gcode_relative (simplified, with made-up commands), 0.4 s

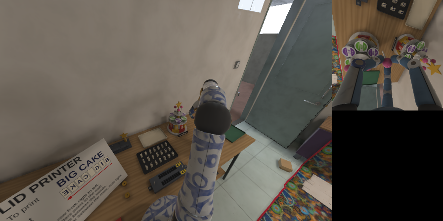R 445 -368 314, 25 0 -97, 94 -26 24, 18, tips 0 -17 146, 14 8 147, -15 8 147. Base. Camera 17 106 769, 73 -42 -55, -50 -87 0

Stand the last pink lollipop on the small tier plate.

G91 G1 X-45.6 Y-92.2 Z18.7 A-0.7 B-0.7 C0.6 S3.0
